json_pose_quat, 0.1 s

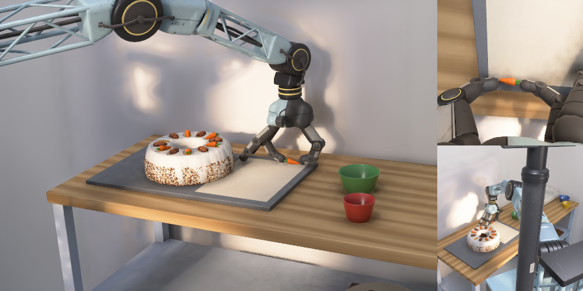R 967 -164 15, 0 1 -100, -42 91 0, 39, tips 0 -34 158, 30 124 157, 0 29 160, -30 125 157. Base. Camera -303 -1434 669, 60 74 -32, 76 -64 -6
{"arm": {"position": [0.967, -0.164, 0.015], "rotation": [0.002, -0.215, 0.977, 0.002], "gripper": 0.039, "thumb": [0.000, -0.034, 0.158], "index": [0.030, 0.124, 0.157], "middle": [0.000, 0.029, 0.160], "ring": [-0.030, 0.125, 0.157]}, "base": [0.000, 0.000, 0.000]}

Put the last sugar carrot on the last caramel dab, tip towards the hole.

{"arm": {"position": [0.967, -0.163, 0.013], "rotation": [0.002, -0.214, 0.977, 0.003], "gripper": 0.029, "thumb": [0.000, -0.028, 0.158], "middle": [0.000, 0.024, 0.160]}}
